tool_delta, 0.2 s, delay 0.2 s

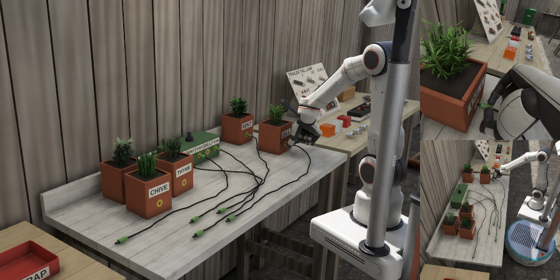R 364 687 1913, -35 90 25, 60 1 80, 0, tips 26 51 154, 26 79 157, 9 64 90, -15 61 80, -31 59 73. Base. Camera 1573, 0 33 95, 100 0 0

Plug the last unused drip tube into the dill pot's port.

R501499500500500500501t501513494i502488494m500499501r500500500l501500500 B500500500
